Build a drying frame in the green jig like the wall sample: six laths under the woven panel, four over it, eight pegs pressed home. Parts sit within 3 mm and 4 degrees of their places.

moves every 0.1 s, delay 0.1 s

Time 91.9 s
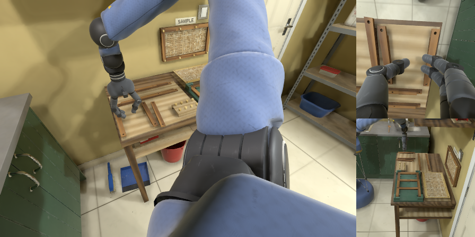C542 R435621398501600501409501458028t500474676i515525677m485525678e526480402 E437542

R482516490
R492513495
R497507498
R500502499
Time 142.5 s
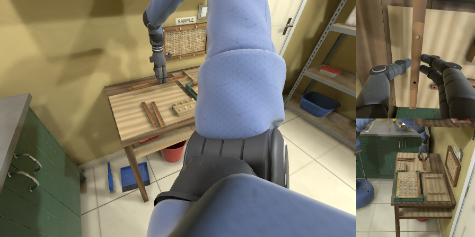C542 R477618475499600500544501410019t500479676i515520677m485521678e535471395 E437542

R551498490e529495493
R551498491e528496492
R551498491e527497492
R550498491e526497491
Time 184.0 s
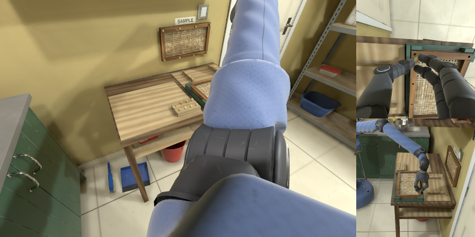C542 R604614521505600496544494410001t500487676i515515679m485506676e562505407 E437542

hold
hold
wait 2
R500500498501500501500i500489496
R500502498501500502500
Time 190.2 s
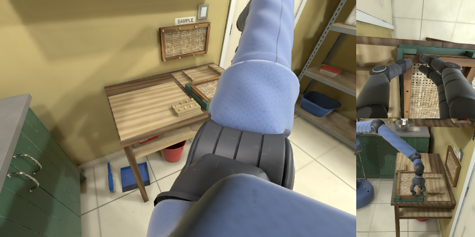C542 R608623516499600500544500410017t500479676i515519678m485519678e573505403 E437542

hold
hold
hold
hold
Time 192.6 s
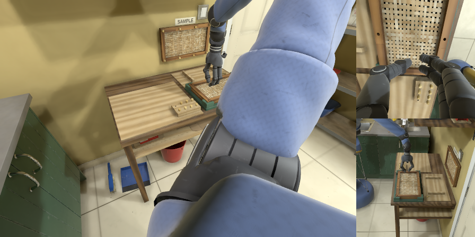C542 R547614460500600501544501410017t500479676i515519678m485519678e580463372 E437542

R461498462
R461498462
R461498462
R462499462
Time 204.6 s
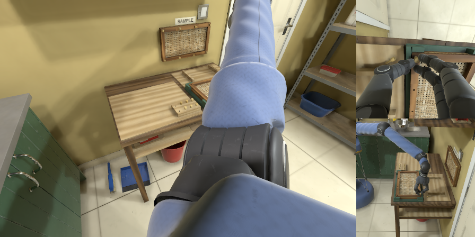C542 R604622521505600493543492410000t500488676i515515678m485505676e562513410 E437542

Rt500499500i500501500m500501500
Rt500498500i500502500m500503500
Rt500497500i500503500m500504500
Rt500496500i500504500m500505500
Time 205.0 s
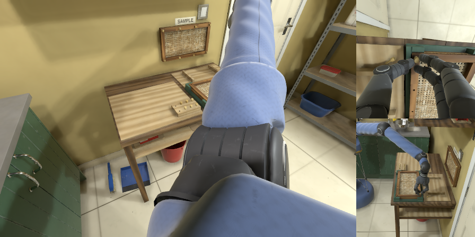C542 R604622521505600493543492410005t500485676i515518678m485507676e562513410 E437542

Rt500495500i500504500m500509501
Ri500501500m500509502
Ri500499500m500507502
Rt500499500m500504501
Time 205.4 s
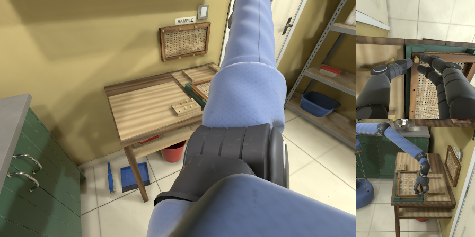C542 R604622521505600493543492410015t500480676i515520678m485516677e562513410 E437542

hold
hold
R499496498m500501500
R499490498
R500484497501500501500
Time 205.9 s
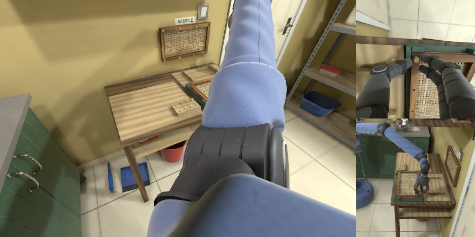C542 R604621521505600493543492410016t500480676i515519678m485518678e562513410 E437542

R503485494503500503500
R505490492504500503500e516501495
R506493491504499503500e518502494
R506496491503499503500e516501494
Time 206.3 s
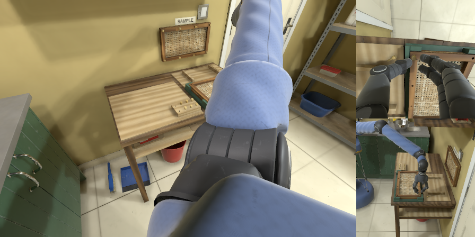C542 R606616520501600499544498410016t500480676i515519678m485519678e569507405 E437542

R507500490502500502500
R506504490
R503506494
R501507497
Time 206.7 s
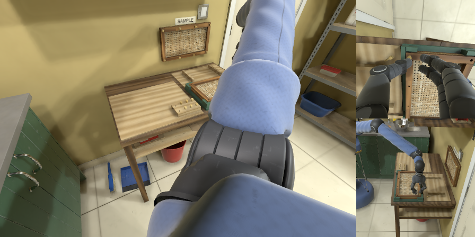C542 R608617517499600500544501410016t500480676i515519678m485519678e573504402 E437542

R500509498
R500512498t500498501
R501514498
R501513497t500497502
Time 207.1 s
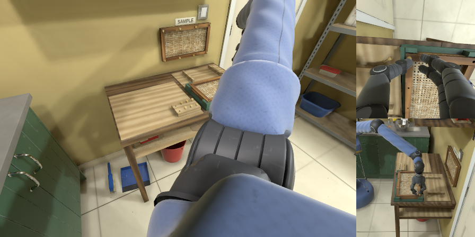C542 R608621518499600501544501410015t500481675i515519678m485519678e574506403 E437542

R500508497499500500500t500497502
Rt500496502
Rt500496502
hold
Rt500495503
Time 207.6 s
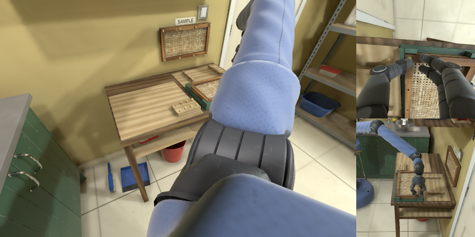C542 R608621518499600501544502410015t500481676i515519678m485519678e575506403 E437542

R500502497
R499497496
R493489491t500495502
R484482485t500495502
R474479477t500500499
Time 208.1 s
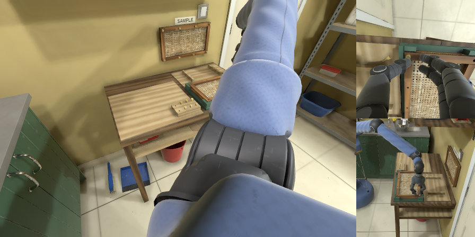C542 R605618514499600500544501410020t500476678i515519678m485519678e574499399 E437542

R467483471t500503498
R462491467
R459497466
R459499465t500501500
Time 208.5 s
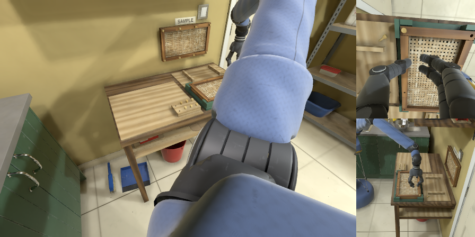C542 R589614501500600501544501410018t500479676i515519678m485519678e577484391 E437542

R459498465
R459497465e508489488
R458498464e508491489
R459498464
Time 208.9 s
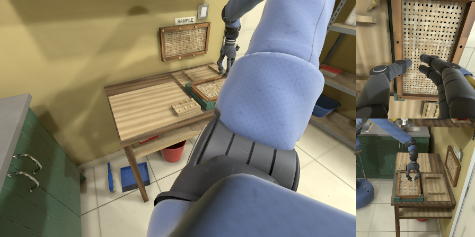C542 R571614487500600501544501410017t500479677i515519678m485519678e581475382 E437542

R458499465
R458498465
R459499465
R460498465
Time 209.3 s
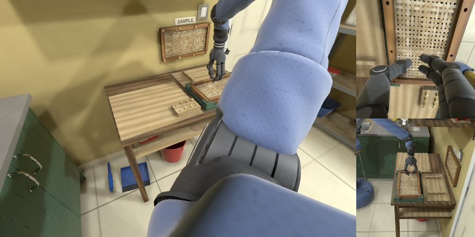C542 R553614472500600501544501410017t500480677i515519678m485519678e582469377 E437542

R459498465
R459498465
R460498465
R459498465
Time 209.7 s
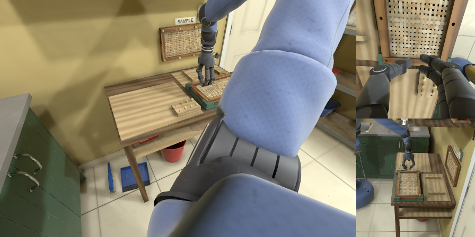C542 R534614457500600501544501410017t500480677i515519678m485519678e582466374 E437542

R459498465500500501500
R459499465
R459499465
R461502466
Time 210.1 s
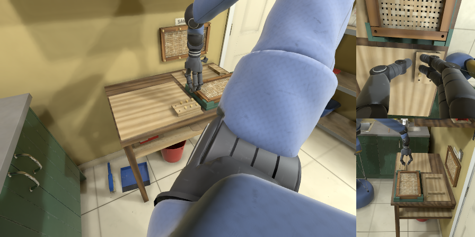C542 R516614443499600501544501410017t500480677i515519678m485519678e581465375 E437542

R465508470
R473513476
R482516484
R491513491
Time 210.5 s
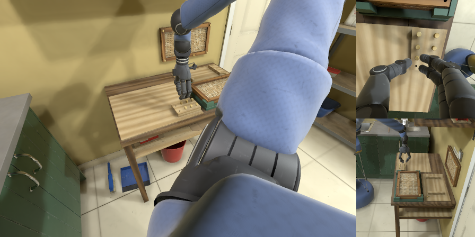C542 R504619433499600501544501410017t500480677i515519678m485519678e579469380 E437542

R497507496
R499502498
R500500498500500500500
hold
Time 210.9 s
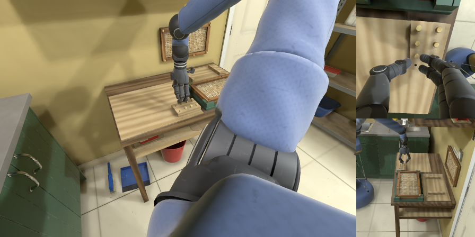C542 R503622432499600501544501410017t500480677i515519678m485519678e578471381 E437542

hold
hold
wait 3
R501502499
R501506499
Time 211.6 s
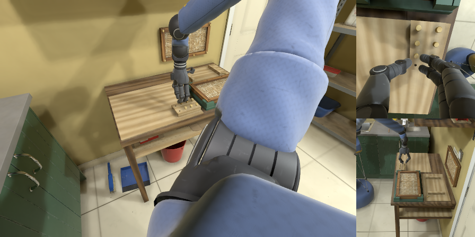C542 R503622432499600501544501410017t500480677i515519678m485519678e578471381 E437542

R501509499e496507507
R501510499
R501509499
R501506499
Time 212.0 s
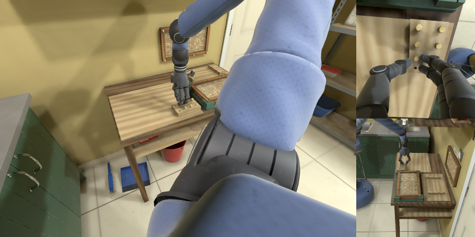C542 R503627432499600500544501410017t500480677i515519678m485519678e577473383 E437542

hold
R500499498
hold
hold
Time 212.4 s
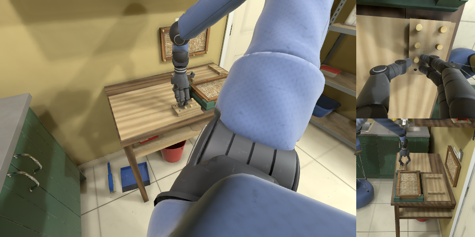C542 R503628432499600500544501410017t500480677i515519678m485519678e577474384 E437542

Rt500504500i500496500m500497500
Rt500505500i500495500m500496500
Rt500505500i500495500m500496500
Rt500505500i500495500m500496500
Rt500501500i500499500m500496500
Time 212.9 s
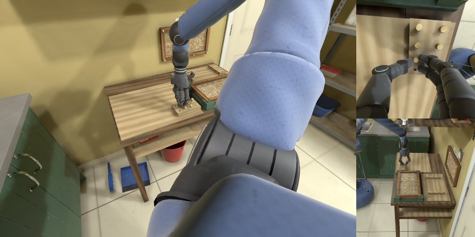C542 R503628432499600500544501410008t500484677i515515678m485515678e577474384 E437542

Rt500499500m500496501
Ri500500499m500496500
Rm500495500
Rt500503499i500497499m500499499
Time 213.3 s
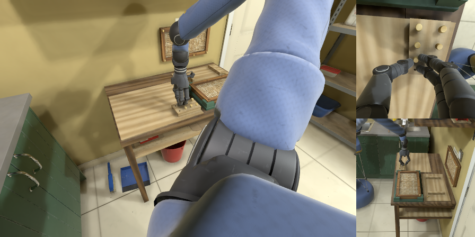C542 R503628432499600500544501410007t500484677i515515678m485510678e577474384 E437542

Rt500506498i500495499m500498499
Rt500509497i500493498m500497498
Ri500493497m500496498
Ri500491497
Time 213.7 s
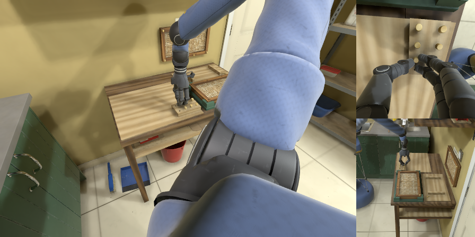C542 R503628432499600500544501410001t500487676i515515678m485507677e577474384 E437542

hold
hold
R500493499
R500486499
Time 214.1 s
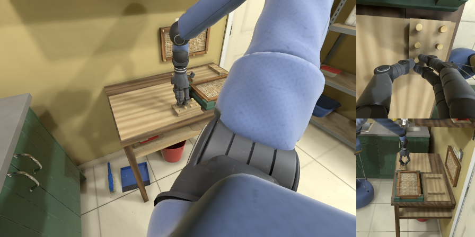C542 R503627432499600500544501410000t500487676i515515678m485505676e577473383 E437542

R501476499
R502468500
R506465504
R511469510
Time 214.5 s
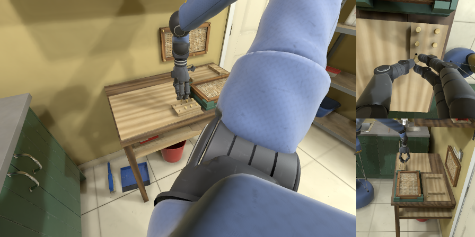C542 R504617433499600501544501410000t500487676i515515678m485505676e578469379 E437542

R519479519
R526488526
R531494532500500499500
R533496534
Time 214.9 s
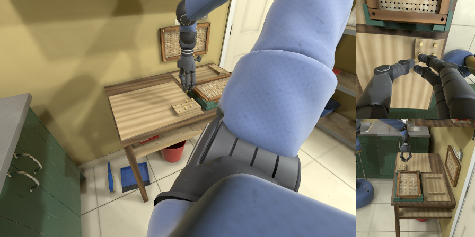C542 R515609444499600500544501410000t500487676i515515678m485505676e580464374 E437542

R534497535499500499500e494503507
R535497535
R535498536500500498500
R535498535
